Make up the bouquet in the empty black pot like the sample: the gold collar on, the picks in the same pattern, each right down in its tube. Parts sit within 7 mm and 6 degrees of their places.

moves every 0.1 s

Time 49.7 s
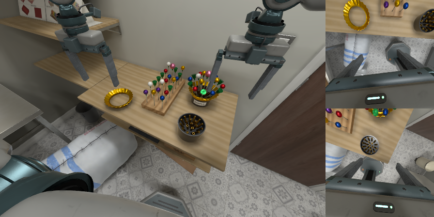C548 R560570333500600500596500472128e628499282 L440570351500600500596500472128e372487301

R501499498 L501499498
L500499498
hold
L498498499500499500500
L496497499
L494497499501498500500
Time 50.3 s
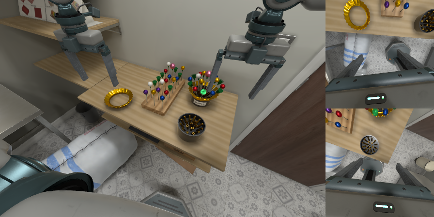C548 R560570333500600500596500471128e628499282 L439570351500600500596500472128e372488301

L492497499501498499500
L490496498502497499500e494501492
L488495498502496499500e493501490
L487495498502496499500e493501489
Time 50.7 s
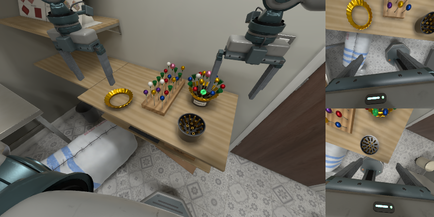C548 R560570333500600500596500471128e629499282 L435569351501600502597499476128e369489298

L485495498501495499500e491504489
L484496498501495499500e489506488
L482496497501495498500e488507486
L481496496502494498500e486509484
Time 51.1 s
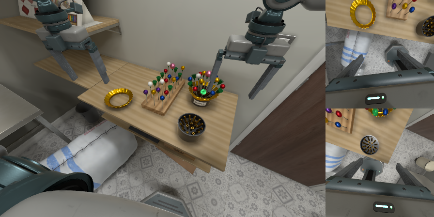C548 R560570333500600500596500471128e629499282 L430568351503600503598497481128e365491293

R500499499 L480496496502494498500e486509484
L480497495501494497500e485511484
L480498495501494497500e485513484
L480499495501494496500e485515484
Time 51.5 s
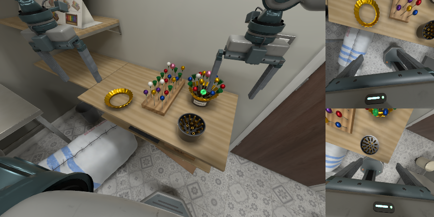C548 R560570333500600500596500471128e629499283 L423567350507600505599494488128e359495287

L481500495501494496500e484517484
L481501494501494496500e484518484
L482502493501494496500e484520485
L483503493501494496500e485522486
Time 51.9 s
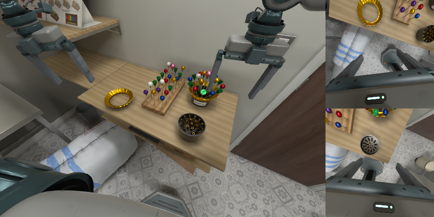C548 R560570333500600500596500471128e629499283 L416568348512599507599488495128e353502281

L485505494500495495500e485524487
L487507494500495495500e485527489
L489508494500496494500e486528491
L491509494500496494500e487530493
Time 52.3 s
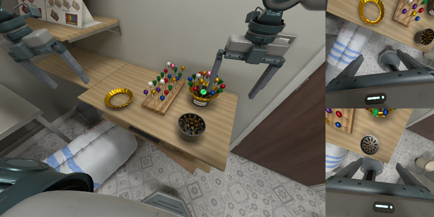C548 R560570333500600500596500471128e629499283 L412570347518598508598482501128e347511276

L494510495499497494500e488531496
L496510496499498494500e489533499
L499511497499499494500e491532502
L502511498499499494500e491535504
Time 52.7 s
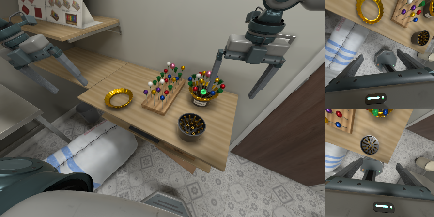C548 R560570333500600500596500471128e629499283 L410574346526596507597474503128e343522274

L505512498499500495500e493535508
L508511499499501495500e494535510
L510510500499502495500e497533514
L513510502499503495500e499533518
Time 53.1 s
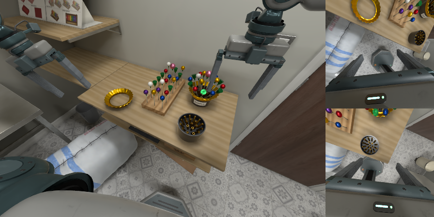C548 R560570333500600500596500471128e629499283 L413578346532595506595468503128e341532276

L515509503499503496500e500532520
L517508503500504497500e502530523
L519506503500505497500e504526524
L520504504500505498500e506522526
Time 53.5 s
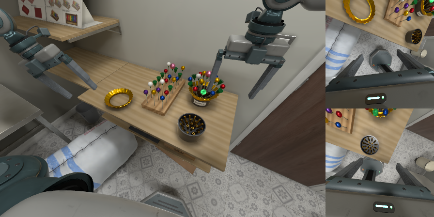C548 R560570333500600500596500471128e629499282 L418581348536593504593464498128e342542282

L521503505500506498500e507519527
L521501505500506499500e509517529
L522500504500506500500e510515529
Re499499501 L522499502499506501500e511510529
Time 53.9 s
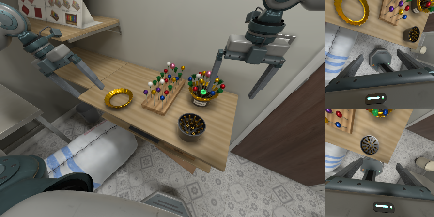C548 R560570333500600500596500471128e629499282 L425582350537593501593463492128e344548291

L521498500499506502500e512507529
L521496499499506502500e514503529
Re499500501 L521494499499507503500e514499531
L519493499499506504500e515496529
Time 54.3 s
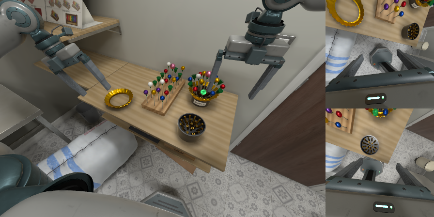C548 R560570333500600500596500471128e629499282 L432581350535594497593465486128e348549300

L517493499499506505500e515493526
L515492499500505506500e514489524
L513491499500505506500e514487523
L512490499501505506500e514488522
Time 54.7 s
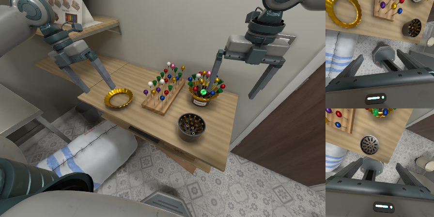C548 R560570333500600500596500471128e628498282 L436579350528596495594472481128e352546308

L511489500501504506500e514487521
L509490500501504507500e514486520
L508490500501503507500e512482516
L506489499501503507500e513481515
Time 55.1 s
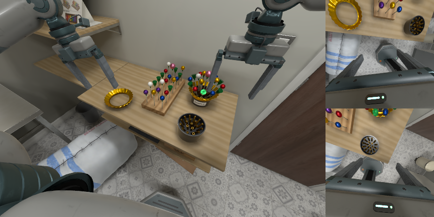C548 R560570333500600500596500471128e628498282 L439576351520598495595479476128e356541314

L505488499501503507500e512480513
L504488499502503507500e511483512
L503489499502502506500e511483510
L502489499502501506500e510482508
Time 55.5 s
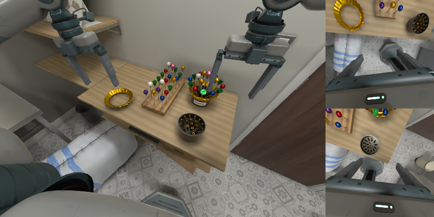C548 R560570333500600500596500471128e628498282 L440572351513599496595487473128e360535317

L502490499502501506500e509483507
L501490499502501506500e509484507
L501490499502501505500e509485506
L500491499501501505500e508485505
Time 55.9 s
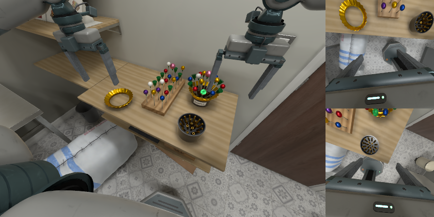C548 R560570333500600500596500471128e628498282 L440569351506600498596494472128e362529319

L500492499501500504500
L500493499501500504500
L500493498502500503500
L500494498501500503500e505492503
